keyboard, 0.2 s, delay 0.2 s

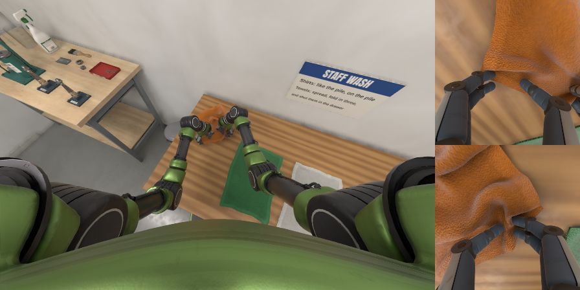R 50 826 506, 3 100 -1, 95 -3 -30, 15, tips 0 -15 143, 12 16 144, -12 16 145. L -79 817 454, -2 100 -1, 87 2 50, 41, tips 0 30 146, 12 -28 147, -12 -28 147. Base. Head 0 63. Camera 1663, 0 89 45, 100 0 0

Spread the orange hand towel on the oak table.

R> z19 thumb 0 -1 0 index 0 1 0 middle 0 1 0
